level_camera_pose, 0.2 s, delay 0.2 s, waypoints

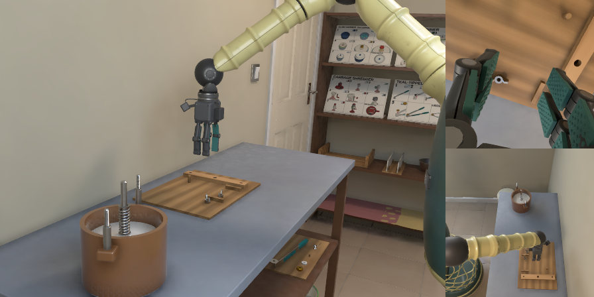R -37 329 1313, 0 100 0, 39 0 92, 56. Base. Camera 484, 1 24 97, 100 -4 0
R491582578500600500539500592056 B500500500

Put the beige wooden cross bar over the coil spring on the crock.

R497592601500600500537500593056
